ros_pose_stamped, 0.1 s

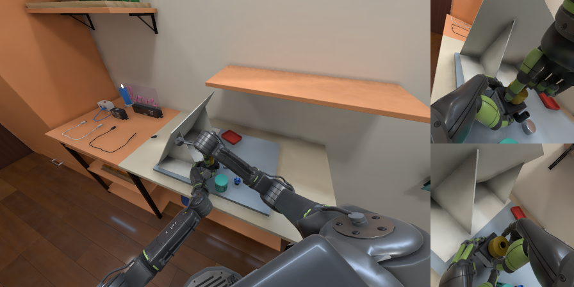R 519 -200 103, 1 0 -100, 83 -56 0, 35, tips 15 12 124, 15 81 126, 6 43 74, -10 40 66, -22 39 60. L 508 -186 56, 48 -77 -42, -85 -53 1, 60, tips 15 -11 124, 24 -87 126, 6 -86 125, -10 -43 56, -22 -42 51. Base. Head -25 42. Camera 99 -37 608, 67 -31 -67, -42 -91 0
right_pose: {position: {x: 0.5191, y: -0.1996, z: 0.1028}, orientation: {x: -0.884, y: -0.467, z: -0.003, w: 0.000}}
right_gripper: {position: 0.0348}
right_thumb: {thumb_x: 0.0151, thumb_y: 0.0121, thumb_z: 0.1243}
right_index: {index_x: 0.0148, index_y: 0.0805, index_z: 0.1256}
right_middle: {middle_x: 0.0065, middle_y: 0.0432, middle_z: 0.0740}
right_ring: {ring_x: -0.0098, ring_y: 0.0402, ring_z: 0.0661}
right_little: {little_x: -0.0217, little_y: 0.0388, little_z: 0.0595}
left_pose: {position: {x: 0.5082, y: -0.1863, z: 0.0560}, orientation: {x: 0.737, y: -0.409, z: 0.469, w: 0.264}}
left_gripper: {position: 0.0604}
left_thumb: {thumb_x: 0.0149, thumb_y: -0.0108, thumb_z: 0.1244}
left_index: {index_x: 0.0238, index_y: -0.0867, index_z: 0.1255}
left_middle: {middle_x: 0.0056, middle_y: -0.0857, middle_z: 0.1254}
left_ring: {ring_x: -0.0103, ring_y: -0.0430, ring_z: 0.0559}
left_little: {little_x: -0.0222, little_y: -0.0417, little_z: 0.0506}
base: {forward: 0.0000, left: 0.0000, turn_left: 0.000}
head: {pan: -0.432, tilt: 0.736}

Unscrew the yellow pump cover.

right_pose: {position: {x: 0.5183, y: -0.1996, z: 0.1035}, orientation: {x: -0.880, y: -0.475, z: -0.003, w: 0.001}}
right_gripper: {position: 0.0113}
right_thumb: {thumb_x: 0.0151, thumb_y: 0.0241, thumb_z: 0.1243}
right_index: {index_x: 0.0148, index_y: 0.0685, index_z: 0.1256}
right_middle: {middle_x: 0.0065, middle_y: 0.0432, middle_z: 0.0741}
right_ring: {ring_x: -0.0098, ring_y: 0.0403, ring_z: 0.0657}
right_little: {little_x: -0.0215, little_y: 0.0387, little_z: 0.0595}
left_pose: {position: {x: 0.5081, y: -0.1863, z: 0.0563}, orientation: {x: 0.737, y: -0.408, z: 0.469, w: 0.265}}
left_gripper: {position: 0.0456}
left_thumb: {thumb_x: 0.0203, thumb_y: -0.0568, thumb_z: 0.1105}
left_index: {index_x: 0.0222, index_y: -0.0607, index_z: 0.1223}
left_middle: {middle_x: 0.0051, middle_y: -0.0606, middle_z: 0.1193}
left_ring: {ring_x: -0.0106, ring_y: -0.0425, ring_z: 0.0557}
left_little: {little_x: -0.0219, little_y: -0.0417, little_z: 0.0505}
